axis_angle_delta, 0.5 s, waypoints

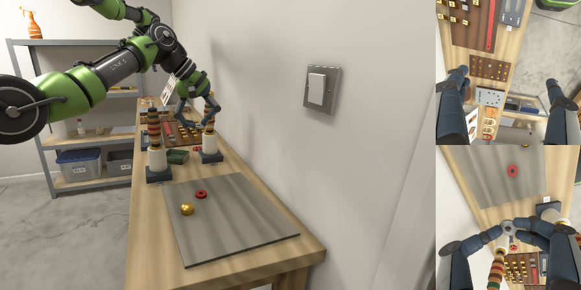R 600 32 182, 11 3 -99, -96 25 -10, 16, tips 0 -17 130, 12 15 131, -12 17 132. L 534 707 297, 0 0 -100, -100 0 0, 126, tips 0 75 145, 12 -74 147, -12 -74 147. Base. Camera 385 -601 383, 37 86 -36, 92 -40 0

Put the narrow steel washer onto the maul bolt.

right position: -8.1 6.7 7.5; rotation: -0.01 0.03 1.00 8.9; gripper: 0.2; thumb: 0.0 1.2 -0.7; index: 0.0 -0.9 -0.5; middle: 0.0 -1.0 -0.5
left position: 0.0 0.0 0.0; rotation: 0.50 -0.86 -0.03 0.1
base: 0.0 0.0 0.0
